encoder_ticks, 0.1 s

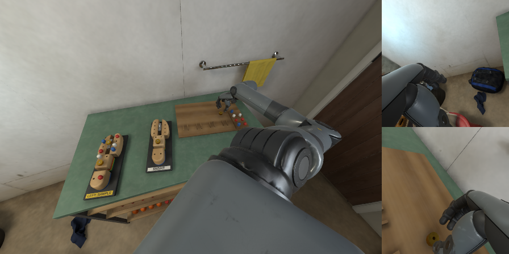R joints -39 57 33 96 76 -49 -15, 322 -686 68, 0 0 -100, 98 -22 0, 30, tips 17 23 124, 26 69 125, 6 70 125, -13 40 67. L joints -10 63 45 133 75 -98 20, 414 443 356, 0 0 -100, -100 0 0, 96, tips 17 13 122, 29 -106 123, 6 -107 125, -18 -107 121. Torso joints 658. Base. Head -52 50. Camera 97 -61 628, 39 -51 -77, -79 -61 0
1601,2698,2425,3135,2912,1490,1882,30,17,23,124,26,69,125,6,70,125,-13,40,67,1939,2764,2558,3556,2902,929,2275,96,17,13,122,29,-106,123,6,-107,125,-18,-107,121,658,0,0,2048,1454,2617

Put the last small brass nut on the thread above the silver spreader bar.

1611,2693,2409,3126,2903,1500,1882,30,17,23,124,26,70,125,6,70,124,-13,40,66,1939,2764,2558,3556,2902,930,2275,96,17,13,122,29,-106,123,6,-107,125,-18,-107,121,658,0,0,2048,1454,2617
